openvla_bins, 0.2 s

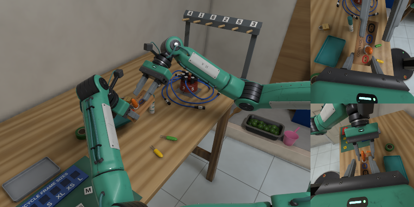R -50 -32 807, -53 84 -10, -73 -39 56, 40. L -91 35 824, 43 36 83, 73 39 -55, 49. Camera 648, 0 -82 -57

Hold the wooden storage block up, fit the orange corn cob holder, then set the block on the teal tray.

127 129 129 128 128 128 93 128 128 128 128 128 128 92
